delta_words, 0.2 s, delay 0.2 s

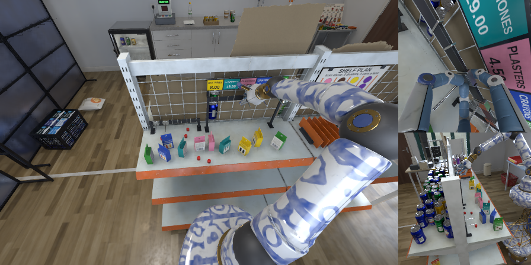R 240 469 673, -11 68 72, 80 -37 47, 9, tips 0 -10 131, 15 9 149, -9 4 131. Base. Camera 682, 0 73 68, 100 0 0

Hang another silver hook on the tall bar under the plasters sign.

R down 1 away 1 open 7t500500501i507504500m500501501 B500500500
